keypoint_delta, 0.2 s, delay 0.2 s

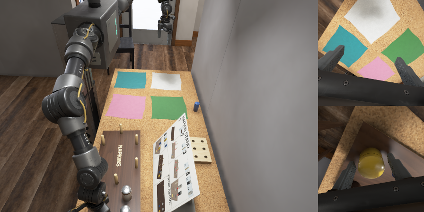R -186 877 323, -1 100 0, -73 0 68, 68. L 69 553 1387, 0 100 0, 53 1 -85, 110. Base. Camera 934, 4 65 76, 100 -6 0

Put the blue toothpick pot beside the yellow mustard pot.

R502434504500499500500499500 L500500500 B500500500
